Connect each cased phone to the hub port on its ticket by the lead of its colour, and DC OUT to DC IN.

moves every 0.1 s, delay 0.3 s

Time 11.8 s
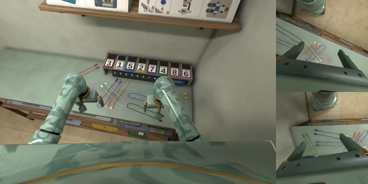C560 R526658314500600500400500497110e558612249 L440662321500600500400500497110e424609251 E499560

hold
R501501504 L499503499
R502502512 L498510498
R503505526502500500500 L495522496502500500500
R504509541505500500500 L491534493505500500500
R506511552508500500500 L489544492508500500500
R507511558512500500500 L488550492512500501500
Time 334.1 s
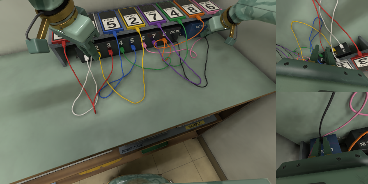C557 R577593391481582554406500467010e611535294 L469568324514597522414500551021e395524284 E497557

R497501510504500501500
R497501511505500502500
R497500509502500501500
R498500507499501499500
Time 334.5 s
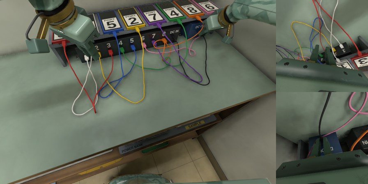C557 R576593394480581555406500466010e609537296 L469568324514597522414500551021e395524284 E497557

R499500504498501499500
R500500501498500499500
R500500501
R499500501
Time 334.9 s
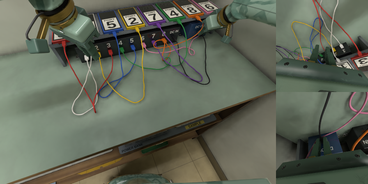C557 R576593394481582554406500466010e608536296 L469568324514597522414500551021e395524284 E497557

hold
hold
R499500500
R500500499
hold
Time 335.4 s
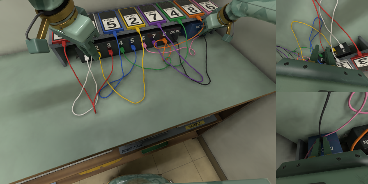C557 R576593394481583553406500466010e608536296 L469568324514597522414500551021e395524284 E497557

hold
R500500499499500500511
hold
R500500499500500500500
hold
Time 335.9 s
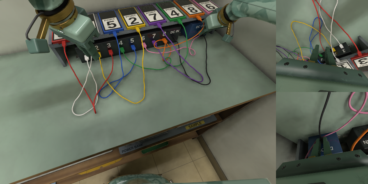C557 R576593394481582553406500466010e608536296 L469568324514597522414500551021e395524284 E497557

R500495498 L497499497
R501487496 L493499492
R502474491 L484498483500500500512
R504461485e514478488 L473498473
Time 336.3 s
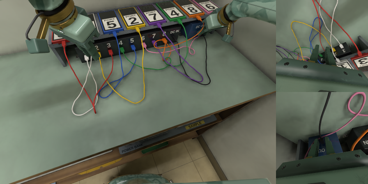C558 R576592393481583553406500466021e608536295 L468568323514597522414500551021e394524283 E497557

R505452478498500500505 L467497467500500500513
R505451470495500499500 L466497465
R507459461490500497512 L472498471500500501504
R509471451486500495500 L481499481
